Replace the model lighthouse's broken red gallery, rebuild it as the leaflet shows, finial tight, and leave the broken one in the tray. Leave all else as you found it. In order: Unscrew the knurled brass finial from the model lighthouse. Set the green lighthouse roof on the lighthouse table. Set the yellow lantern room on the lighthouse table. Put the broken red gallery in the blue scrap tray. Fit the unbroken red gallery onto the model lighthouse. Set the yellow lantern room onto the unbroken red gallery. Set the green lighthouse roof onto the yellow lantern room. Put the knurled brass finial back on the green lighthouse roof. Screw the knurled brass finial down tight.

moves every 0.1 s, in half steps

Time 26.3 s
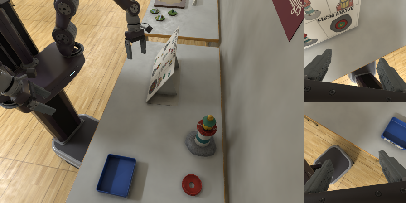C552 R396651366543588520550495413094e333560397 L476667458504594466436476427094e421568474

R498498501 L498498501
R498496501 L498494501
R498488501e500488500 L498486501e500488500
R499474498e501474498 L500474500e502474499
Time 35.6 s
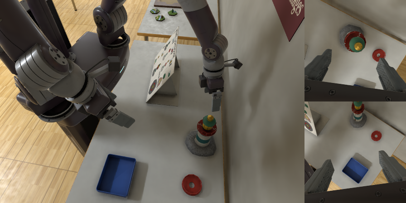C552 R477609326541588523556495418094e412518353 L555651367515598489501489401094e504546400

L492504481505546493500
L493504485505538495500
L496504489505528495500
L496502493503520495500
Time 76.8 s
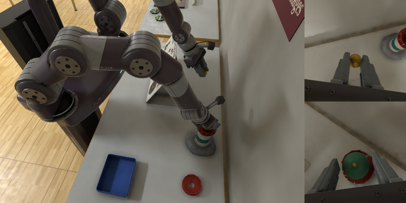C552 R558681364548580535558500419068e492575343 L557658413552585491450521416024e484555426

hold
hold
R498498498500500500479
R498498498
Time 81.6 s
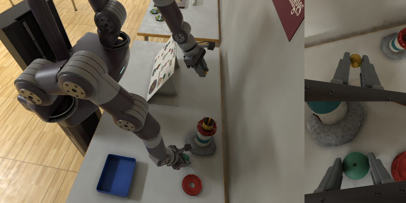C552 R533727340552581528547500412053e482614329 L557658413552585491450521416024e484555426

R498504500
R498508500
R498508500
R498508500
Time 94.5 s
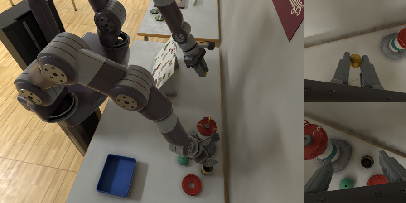C552 R551691334554580524541499409094e485584328 L557658413552585491450521416024e484555426

R495420562499488506500
R509428572499486506500
R521438579499484504500
R525444579499484504500
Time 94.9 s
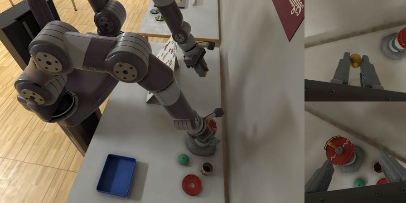C552 R553676349549583528550499413094e486570337 L557658413552585491450521416024e483555426

R522448575499484504500
R517460560500488502500
R513476542500492502500
R507496525500494500500
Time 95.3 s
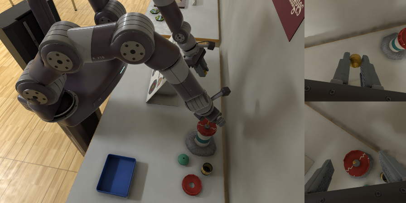C552 R558668362545584531557500418094e489564344 L557658413552585491450521416024e483555426

R503510512
R499510504
hold
hold
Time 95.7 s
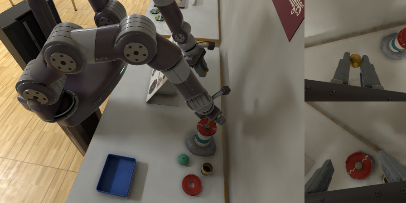C552 R559670364544584532558500419094e489566345 L557658413552585491450521416024e484555426

hold
R498514498
R498532498
R498544498
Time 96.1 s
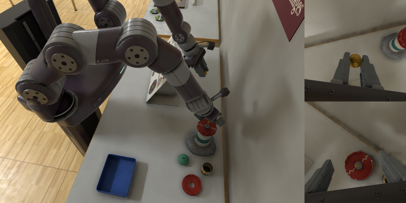C552 R558673364544584532558500419094e490569345 L557658413552585491450521416024e483555426

R500548498500500500500
R498550498
R498550500
R498548500
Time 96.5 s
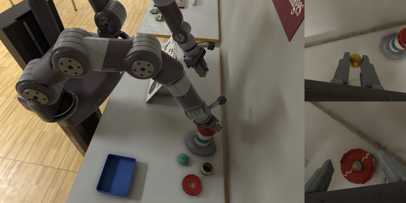C552 R559685364544584532559500419094e493579345 L557658413552585491450521416024e483555426

R498540498
R498530498
R500520500
R498510500
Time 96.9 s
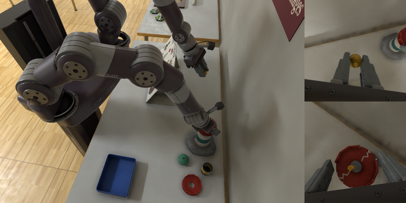C552 R559692364544584532558500419094e494586345 L557658413552585491450521416024e483555426

hold
hold
R496498499500500500486
hold
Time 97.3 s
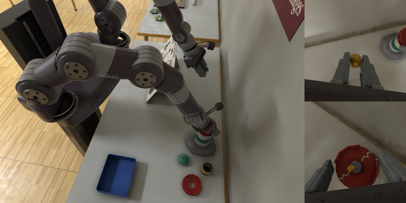C552 R559693364544584532558500419094e493586345 L557658413552585491450521416024e483555426

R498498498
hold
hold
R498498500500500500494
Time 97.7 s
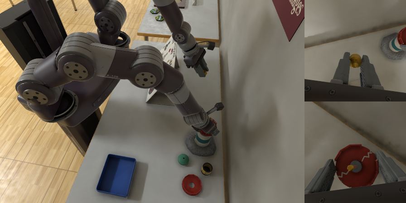C552 R558693364544584532558500419085e494586345 L557658413552585491450521416024e484555426

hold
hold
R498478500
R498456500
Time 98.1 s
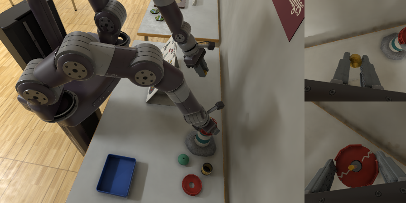C552 R559690364544584532558500419085e493584345 L557658413552585491450521416024e484555426

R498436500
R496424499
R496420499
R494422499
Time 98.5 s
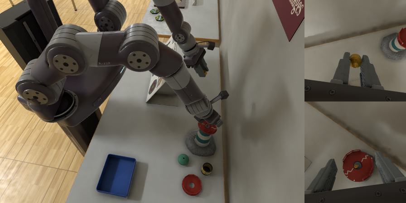C552 R559676364544584532558500419080e491571345 L557658413552585491450521416024e484555426

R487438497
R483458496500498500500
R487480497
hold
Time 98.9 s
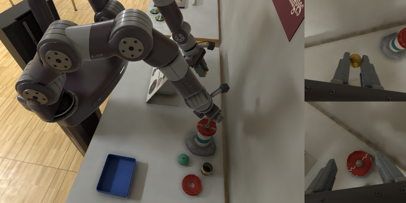C552 R557666363544584532559500419079e487563344 L557658413552585491450521416024e484555426

R498500498
R498502500500500500515
R500516500
R502536502
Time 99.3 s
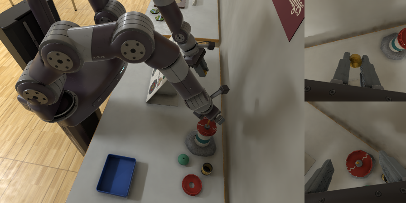C552 R557669363544584532559500419094e488564344 L557658413552585491450521416024e484555426

R506552501
R506560501
R502562502500502500500
R502558502
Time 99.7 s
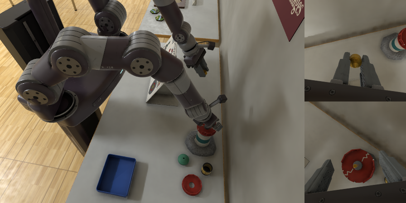C552 R558683364544584532558500419094e492575345 L557658413552585491450521416024e483555426

R500552500
R498546498
R498534498
R500522498
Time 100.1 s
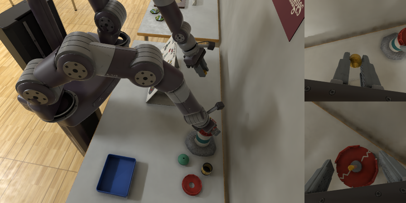C552 R558692364544584532558500419094e493585345 L557658413552585491450521416024e483555426

hold
R498502500
R498498500
R496498501500500500483
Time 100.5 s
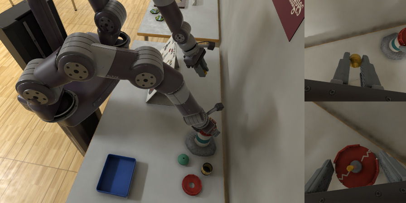C552 R559693364544584531558500419090e493587345 L557658413552585491450521416024e483555426

hold
R498498498
hold
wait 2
R498482500
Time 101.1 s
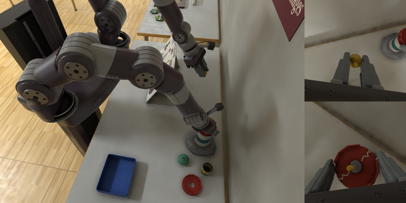C552 R558693364544584532558500419087e494587345 L557658413552585491450521416024e484555426

R496464501
R496448499
R496436499
R496426499
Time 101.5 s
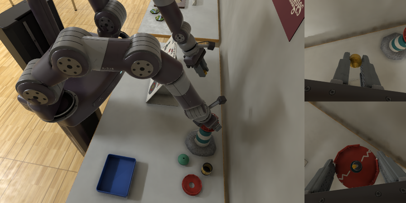C552 R559681364544584531558500419087e492577345 L557658413552585491450521416024e484555426

R494422499
R491430498
R485442495500498500500
R465462489
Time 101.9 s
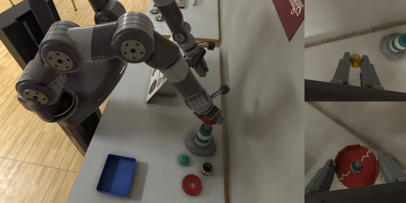C552 R557668363544584531559500419087e488564344 L557658413552585491450521416024e484555426

R444482479500496500500
R422496470
R406506463500496500500
R400518462500498502500
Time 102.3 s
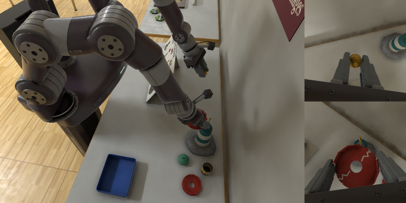C552 R539667356544584533561499420087e479559340 L557658413552585491450521416024e484555426

R402530462500502502500
R404540461500506502500
R408544462500508500500
R408546462500510500500
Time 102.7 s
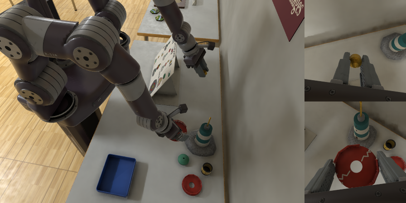C552 R519676348545583531557500418087e468561335 L557658413552585491450521416024e484555426

R406546463500510502500
R406546463498510502500
R408548462498510500500e476528466
R409546464498510500500e492530455
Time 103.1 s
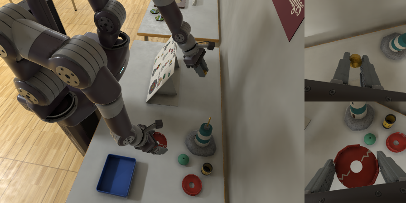C552 R501684341547584528551500414087e461568329 L557658413552585491450521416024e484555426

R410546462498510500500e496534442
R410548460498510500500e489542429
R407548458498510502500e475550420
R408546460498510502500e457552415
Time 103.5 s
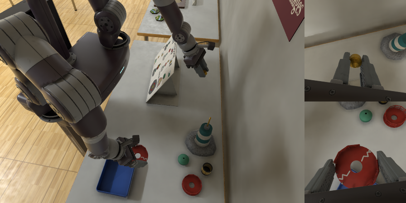C552 R479696331549584524544500410087e458577313 L557658413552585491450521416024e484555426

R406546461498510502500e438556411
R408548462498510502500
R415550467498508502500
R433556475498506502500
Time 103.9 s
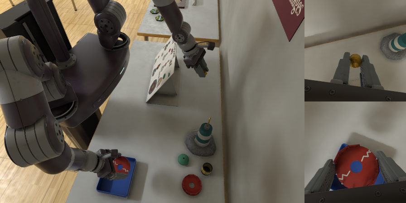C552 R461706324551583521539500408087e439589295 L557658413552585491450521416024e484555426

R453560483498506502500
R475552489
R489540496
R496522499
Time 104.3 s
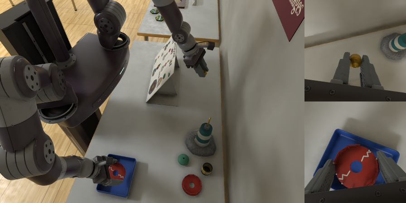C552 R457717322551584520537500407087e430601292 L557658413552585491450522416024e484555426

R498506500
hold
hold
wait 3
R502500502
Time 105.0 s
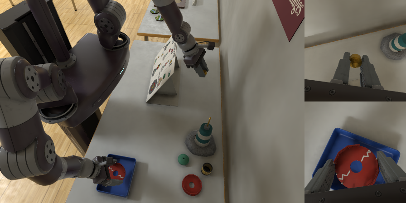C552 R457717322550584520537500407087e430601292 L557658413552585491450522416024e484555426

hold
hold
hold
R499510506500496500500
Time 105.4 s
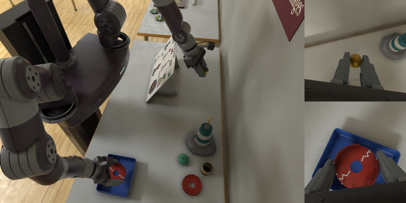C552 R457717322550584520537500407087e431602292 L557658413552585491450522416024e484555426

R498524511500492500500
R498534509
R498538502500498500500
R498534500
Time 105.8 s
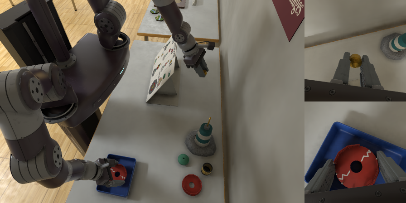C552 R457726323550584522541500409087e431609292 L557658413552585491450522416024e484555426

R498524500
R498512500
hold
hold
hold
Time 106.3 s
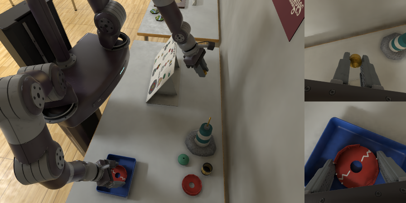C552 R457728323550584522540500409087e431612293 L557658413552585491450522416024e484555426

R500504502
R500508500
R500498500
hold
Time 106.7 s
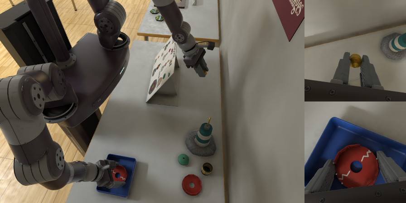C552 R457728324550584523541501409087e431613293 L557658413552585491450522416024e484555426

hold
hold
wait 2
R498498500500500500510
R498498500500500500506
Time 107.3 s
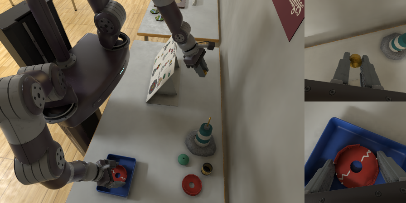C552 R457728323550584522541500409094e431612293 L557658413552585491450522416024e484555426

hold
hold
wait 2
R500480502
R500458502
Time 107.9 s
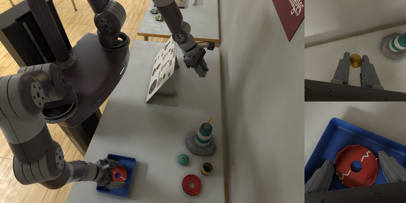C552 R457728323550584522540500409093e431611293 L557658413552585491450522416024e484555426

R500442502
R506434501
R520446500500502498500e528450498
R538462498502504498500e548466504 Le498498500
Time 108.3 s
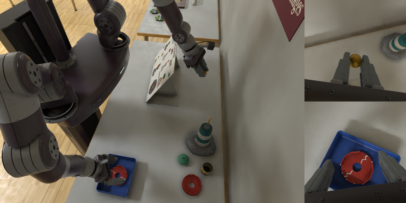C552 R458715323549584521540500408093e434598293 L557658413552585491450522416024e483555426

R564478492502504498500
R583490488501506496500
R596494488501508496500
R601494486501508496500
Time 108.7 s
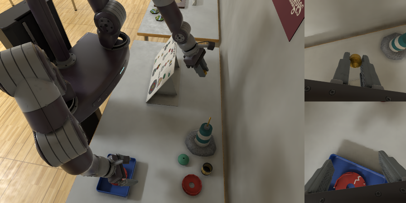C552 R475712321551584519535500406093e452595299 L557658413552585491450522416024e483555426

R602492488501508496500
R601492486501510496500
R601494485501510496500
R601494485501510496500
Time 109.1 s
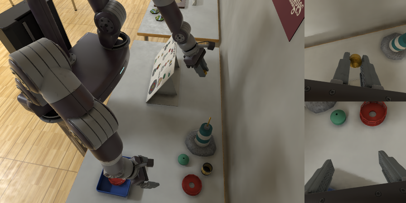C552 R498711318554582517529500404093e466594307 L557658413552585491450522416024e483555426

R601492485501508496500
R599492485501508496500
R599494485499510496500
R599494483499510496500
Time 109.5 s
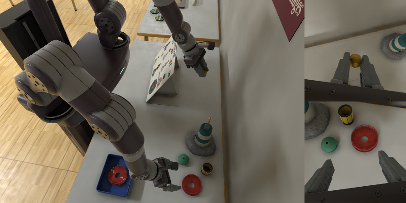C552 R520711314557581513522500403093e476595313 L557658413552585491450522416024e483555426

R591496485501508496500
R583504486501506496500
R561520489500506498500
R539534492
